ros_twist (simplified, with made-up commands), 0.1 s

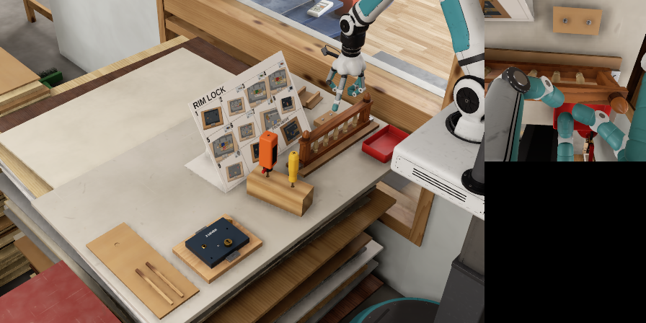R 536 -101 169, 0 0 -100, -79 -62 0, 15, tips 0 -16 132, 112 -36 129, 9 12 133, -9 13 133, -112 -36 130. Base. Camera -427 1341 1303, 54 -54 -64, -71 -71 0

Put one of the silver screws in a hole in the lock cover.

twist: {linear: {x: 0.187, y: -0.102, z: -0.168}, angular: {x: 0.00, y: 0.00, z: -0.62}}
gripper: {position: 0.016}
thumb: {thumb_x: 0.000, thumb_y: 0.000, thumb_z: 0.000}
index: {index_x: 0.000, index_y: 0.000, index_z: 0.000}
middle: {middle_x: 0.000, middle_y: 0.000, middle_z: 0.000}
ring: {ring_x: 0.000, ring_y: 0.000, ring_z: 0.000}
little: {little_x: 0.000, little_y: 0.000, little_z: 0.000}
cmd_vel: {linear: {x: 0.000, y: 0.000}, angular: {z: 0.00}}
